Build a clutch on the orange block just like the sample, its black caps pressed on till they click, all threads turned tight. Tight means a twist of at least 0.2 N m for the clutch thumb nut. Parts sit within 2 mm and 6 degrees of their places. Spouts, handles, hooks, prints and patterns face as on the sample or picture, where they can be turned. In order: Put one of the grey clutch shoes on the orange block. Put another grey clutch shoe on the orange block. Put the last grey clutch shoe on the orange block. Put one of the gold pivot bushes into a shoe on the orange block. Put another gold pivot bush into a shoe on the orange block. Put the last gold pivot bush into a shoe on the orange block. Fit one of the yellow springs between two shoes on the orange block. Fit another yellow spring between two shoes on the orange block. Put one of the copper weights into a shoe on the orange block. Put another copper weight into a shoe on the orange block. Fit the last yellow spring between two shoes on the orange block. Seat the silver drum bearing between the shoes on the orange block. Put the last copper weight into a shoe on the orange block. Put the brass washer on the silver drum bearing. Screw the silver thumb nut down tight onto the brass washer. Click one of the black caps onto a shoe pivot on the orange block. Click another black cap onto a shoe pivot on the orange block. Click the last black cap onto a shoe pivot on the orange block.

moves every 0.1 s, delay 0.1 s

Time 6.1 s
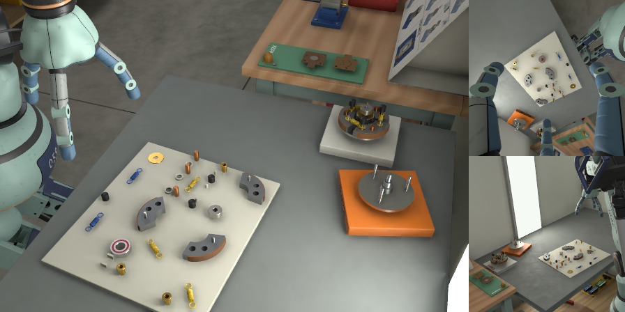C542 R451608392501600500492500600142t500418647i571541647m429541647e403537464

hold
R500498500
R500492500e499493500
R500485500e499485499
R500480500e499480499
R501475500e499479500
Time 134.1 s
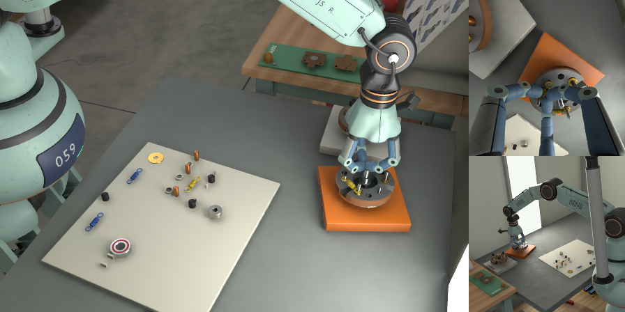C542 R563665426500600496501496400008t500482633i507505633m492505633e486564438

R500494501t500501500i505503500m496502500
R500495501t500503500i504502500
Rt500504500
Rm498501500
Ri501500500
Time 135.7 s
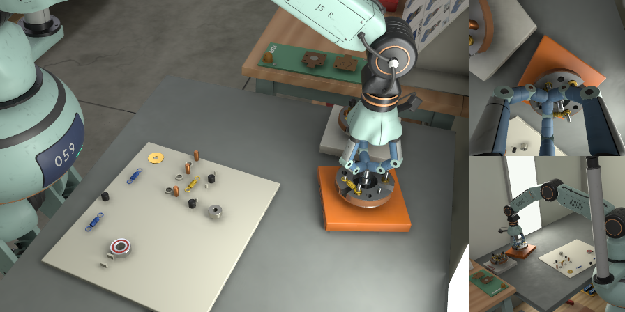C542 R564666427502600499502499400000t500493628i507505630m493505631e486565437

Rt500503501i493495496m508494494
Rt500504501i492494495m509493493
R499520500501501503500i491494495m510493493
Rt500504500m510493492
hold
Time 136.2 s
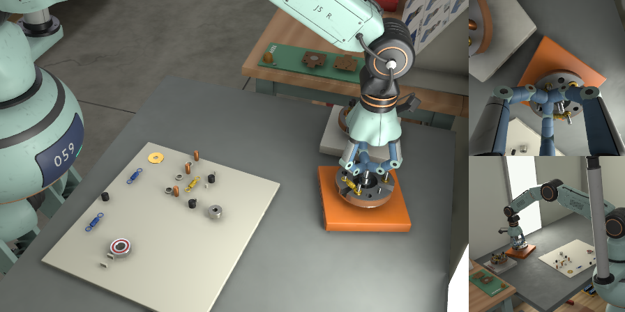C542 R564667427503600499502499400000t500493627i506505629m493506631e486566437

hold
R499513499501500503500
R499507500501499503500
R499501500
R499497500i491494494m509493493
R499497500t500504499i492495494m508494494
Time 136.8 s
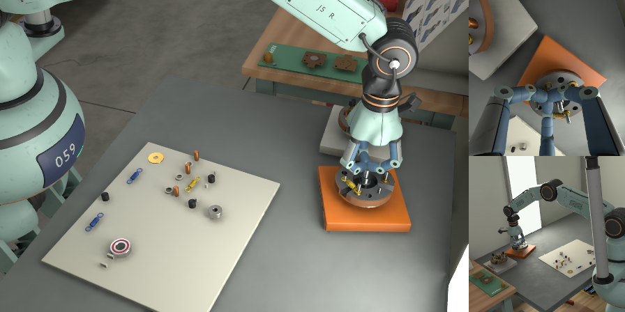C542 R564666427500600500503500400000t500493629i506503630m494504631e486565437

Rt500498503i502501502m498501502
Rt500498503
hold
R500500500t500493501i506504501m494504500
R500494500t500492501
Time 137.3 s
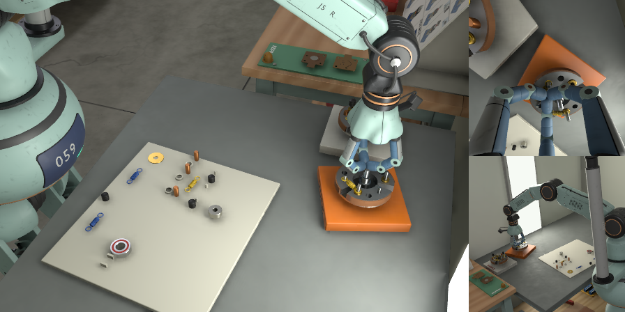C542 R564665427500600500503500400004t500490632i509505632m491505633e486565436

R499487500i505503500
R492482501t500498500
R483480503
R468484505500498500500
R455491506500497500500
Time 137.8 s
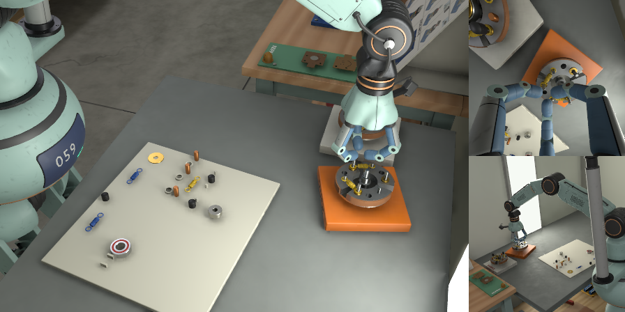C542 R556657428500600500504500400016t500484632i513508632m487508633e481552437

R448495507500496500500
R446498507500495501500
R445501508500494501500
R445502508500494501500
R445503508500494501500
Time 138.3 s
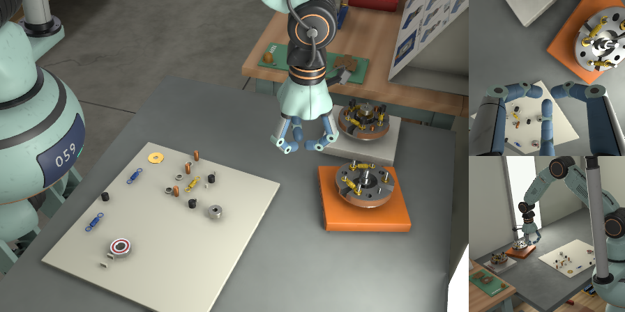C542 R527656431501600499513499401016t500484632i513508632m487508633e466531438

R445505507501494501500
R445507507501494501500
R446509507500494501500
R448511507500494501500
R451513507500494501500
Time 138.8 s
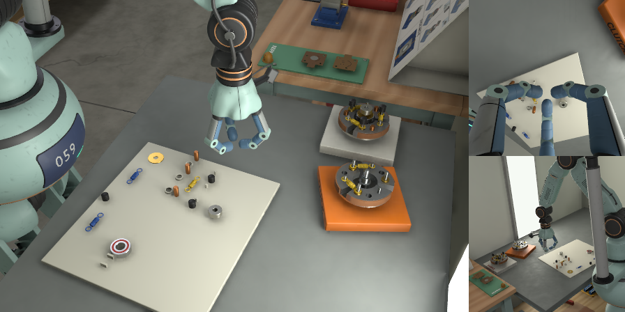C542 R498660434501600500525499403016t500484632i513508632m487508633e456521439

R458516506500495501500
R465518505500495501500
R475520503500495501500
R484520502
R492516501500498500500
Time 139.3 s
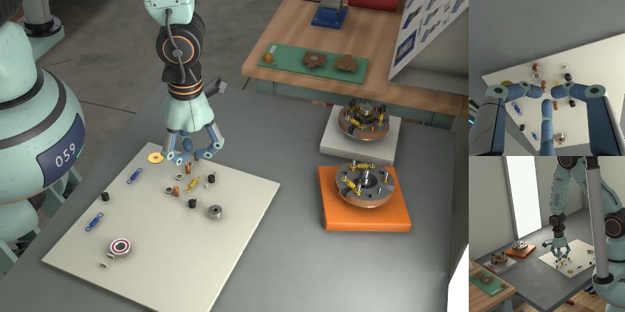C542 R481670436500600500533500405016t500484632i513508632m487508633e458523438

R497511501500499500500
R499506500
R500502500
hold
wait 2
R501503500
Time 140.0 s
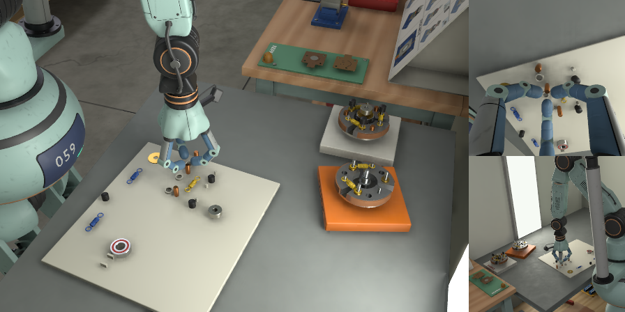C542 R480673436500600500534499406016t500484632i513508632m487508633e461526438

R501506500
R500508500
R500507500
R500506500
R500504500
